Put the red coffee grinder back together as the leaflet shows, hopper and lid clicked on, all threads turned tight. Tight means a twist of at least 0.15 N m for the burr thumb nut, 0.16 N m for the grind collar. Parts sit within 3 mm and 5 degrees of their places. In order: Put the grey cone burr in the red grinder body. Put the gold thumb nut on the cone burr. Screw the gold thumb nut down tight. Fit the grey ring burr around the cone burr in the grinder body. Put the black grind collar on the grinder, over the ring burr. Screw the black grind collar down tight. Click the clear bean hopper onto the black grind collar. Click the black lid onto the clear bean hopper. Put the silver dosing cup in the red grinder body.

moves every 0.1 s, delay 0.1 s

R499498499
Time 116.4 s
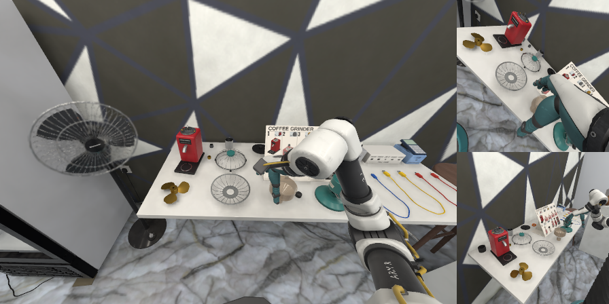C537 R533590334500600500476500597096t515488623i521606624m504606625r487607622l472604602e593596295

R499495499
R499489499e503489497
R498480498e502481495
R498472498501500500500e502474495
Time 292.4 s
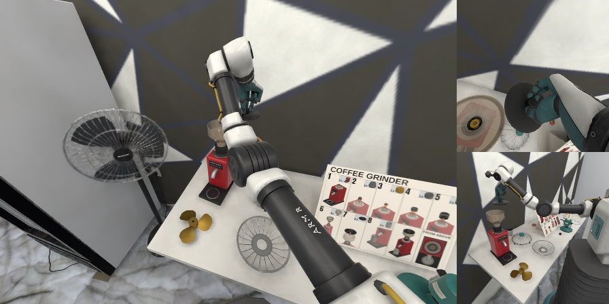C537 R514554403500600500547500588017t515531624i524563625m506563625r490542556l478542551e511555319

R449504487500487500500
R459515488500490500500
R474521491500493500500
R488518495500495500500
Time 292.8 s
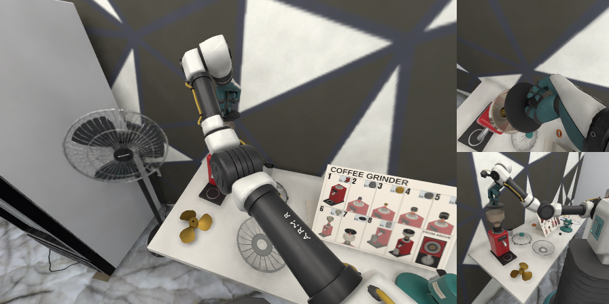C537 R497556399501600500532500595017t515531624i524563625m506563625r490542556l478542551e505558316

R497509497500498501500
R499500498
hold
hold
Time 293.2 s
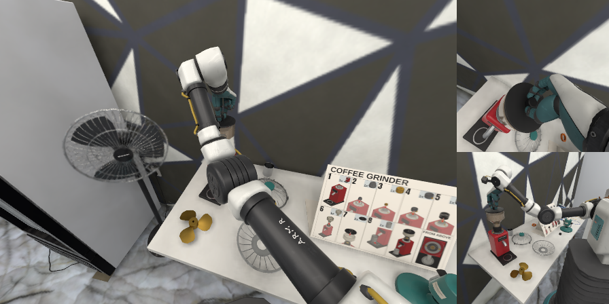C537 R494561398500600500528500596017t515531624i524563625m506563625r490542556l478542551e503563315

hold
hold
hold
R500502498
R500506498501500500500
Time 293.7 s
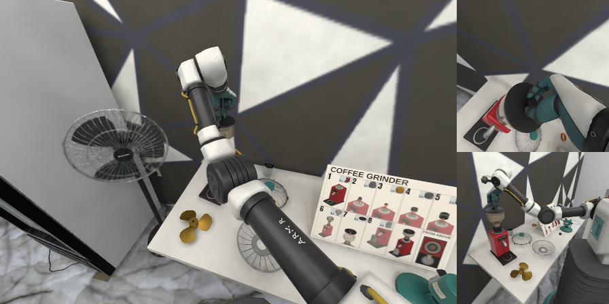C537 R494562398500600500528500596017t515531624i524563625m506563625r490542556l478542551e503563315

R500509498
R499507498
R499504498
hold
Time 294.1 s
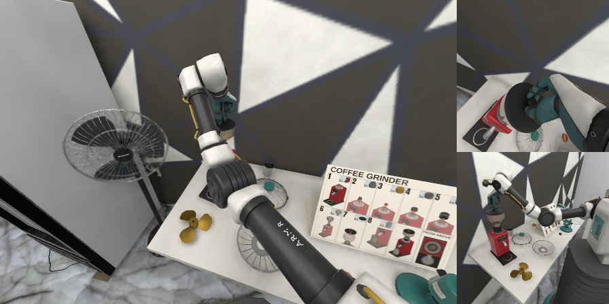C537 R494565398500600500528500596017t515531624i524563625m506563625r490542556l478542551e503566314

hold
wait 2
R500499499
hold
hold
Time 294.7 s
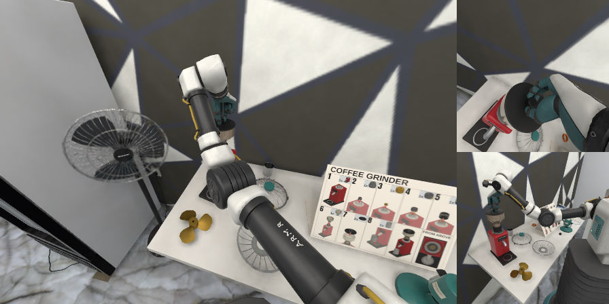C537 R494565398500600500528500596017t515531624i524563625m506563625r490542556l478542551e503566314

R499499498
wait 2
R499502499
R500506499
R500509498
R500512499
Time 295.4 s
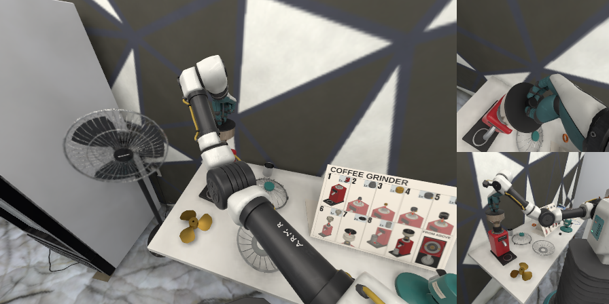C537 R494565398500600501528499596017t515531624i524562625m506563625r490542556l478542551e503567314

R499515500t502519494i498488496m500489495r500501500
R499517500t502520493i498490497m500490496
hold
hold
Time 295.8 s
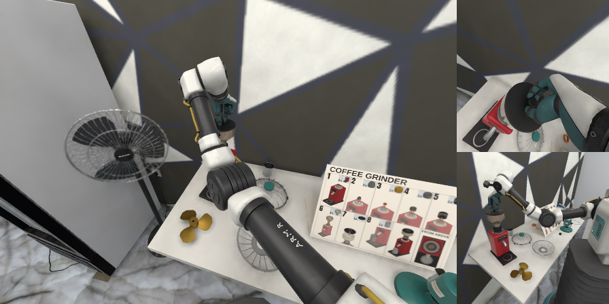C536 R494566399499600502528498596017t515532624i524563625m506564625r490543556l478542551e503568315

R499513500
R500509499
R500505499
R500502499
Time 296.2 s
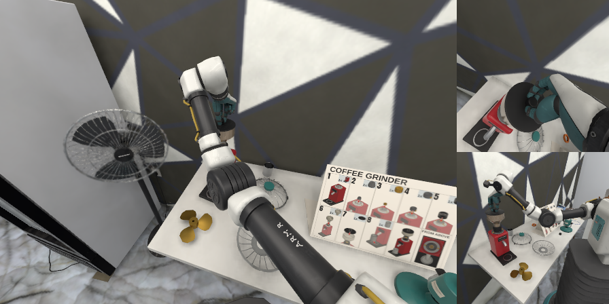C537 R494566398499600501528499596017t515532624i524563625m506564625r490543556l478542551e503568315

R500499498
R500496498
hold
hold
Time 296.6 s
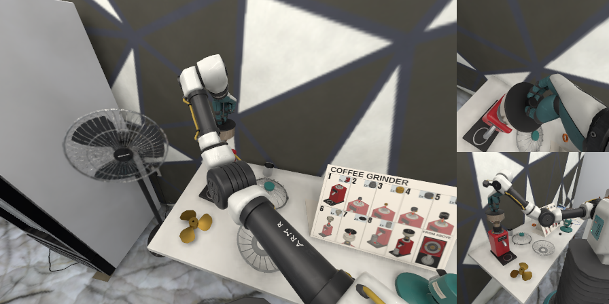C537 R495565398500600500528500596017t515532624i524563625m506564625r490543556l478542551e503567314

hold
hold
R499494499500493499500
R499492499500487499500
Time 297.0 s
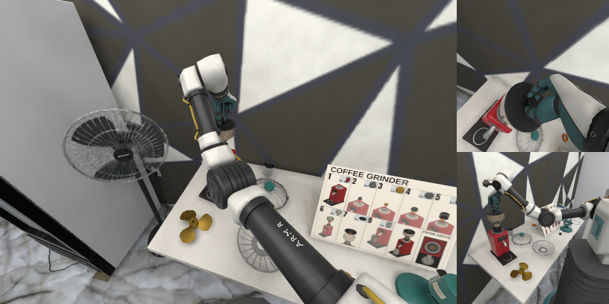C537 R495565397500600500528500596017t516532624i524563625m506564625r490543556l478542551e503567314

R499492499500489500500
hold
hold
hold
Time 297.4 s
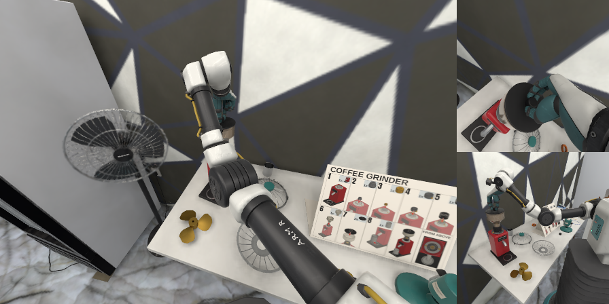C537 R494563398500600500516500599017t516532624i524563625m506564625r490543556l478542551e504566315

hold
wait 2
R499502499
R499505499
R499505499
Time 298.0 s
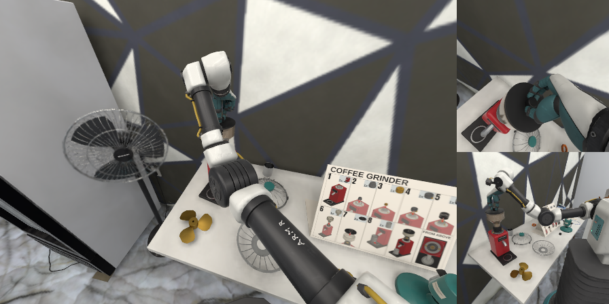C537 R494564398500600500516500599017t516532624i524563625m506564625r490543556l478542551e504567315

hold
hold
hold
R499502498
